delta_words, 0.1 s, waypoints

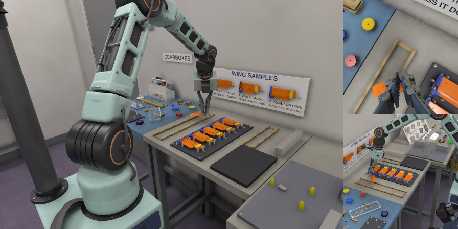R 127 368 941, 2 94 33, 100 0 -7, 7. Base. Camera 423, -3 38 92, 100 7 0

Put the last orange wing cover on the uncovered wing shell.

R left 18 up 1 near 18 ccw 13 open 1 B500500500
